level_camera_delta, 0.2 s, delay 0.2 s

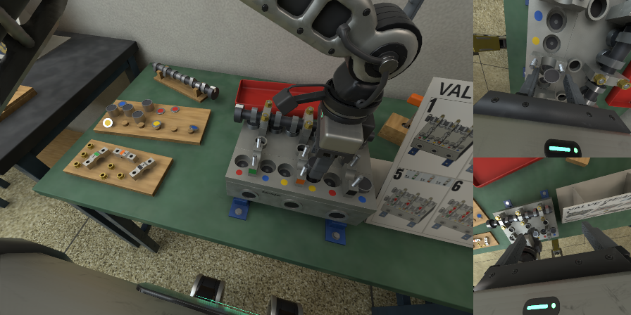R 279 112 296, 0 100 0, 97 0 -25, 110. L 149 318 230, 0 100 0, 26 0 97, 48. Base. Head 14 53. Camera 462, 0 80 60, 100 0 0

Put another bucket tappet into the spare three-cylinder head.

L500505500500499500500 B500500500
